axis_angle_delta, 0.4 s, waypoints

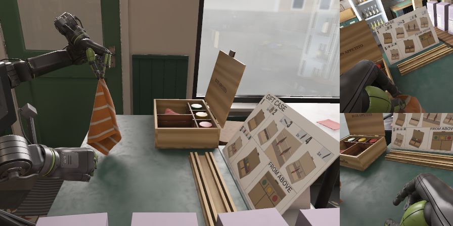R 442 -252 958, -12 70 -70, 99 17 -1, 14, tips 15 26 124, 15 68 125, 6 44 74, -10 40 66, -22 39 60. L 449 67 1116, 12 -35 -93, -99 4 -14, 0, tips 14 -38 126, 17 -50 125, 6 -45 62, -10 -43 56, -22 -42 51. Base. Camera 614 -832 1347, 9 92 -38, 100 -8 4

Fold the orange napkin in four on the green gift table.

right position: 0.0 0.0 0.0; gripper: 1.5; thumb: 0.0 0.0 0.1; index: 0.0 0.0 0.0; middle: 0.0 -0.1 -0.1; ring: 0.0 0.0 0.0; little: 0.0 0.0 0.0
left thumb: 0.3 -2.2 -0.8; index: 0.4 1.9 -0.8; middle: 0.0 0.0 0.0; ring: 0.0 0.0 0.0; little: 0.0 0.0 0.0
base: 0.0 0.0 0.0
